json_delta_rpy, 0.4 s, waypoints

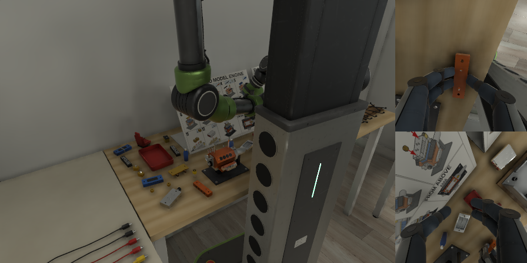R 349 -192 890, -1 -5 -100, -64 -76 4, 34, tips 0 -26 146, 12 25 147, -12 25 147. L 108 -112 803, 1 0 -100, -97 -26 -1, 16, tips 0 15 144, 12 -17 146, -12 -18 146. Base. Camera -519 488 1421, 79 -36 -50, -43 -90 -3

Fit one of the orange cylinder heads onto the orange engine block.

{"right": {"position": {"x": 0.0, "y": 0.0, "z": 0.1}, "rotation": {"roll": 0.0, "pitch": 0.0, "yaw": 0.1}, "thumb": {"thumb_x": 0.0, "thumb_y": 0.0, "thumb_z": -0.2}, "index": {"index_x": 0.0, "index_y": -0.2, "index_z": -0.5}, "middle": {"middle_x": 0.0, "middle_y": -0.1, "middle_z": 0.1}}, "left": {"position": {"x": 40.2, "y": -20.5, "z": 48.5}, "rotation": {"roll": -11.3, "pitch": -8.0, "yaw": -13.5}, "grip": 0.01, "thumb": {"thumb_x": 0.0, "thumb_y": -24.4, "thumb_z": -12.8}, "index": {"index_x": 0.0, "index_y": 23.0, "index_z": -10.0}, "middle": {"middle_x": 0.0, "middle_y": 23.0, "middle_z": -10.0}}, "base": {"forward": -0.1, "left": 0.2, "turn_left": 0.0}}
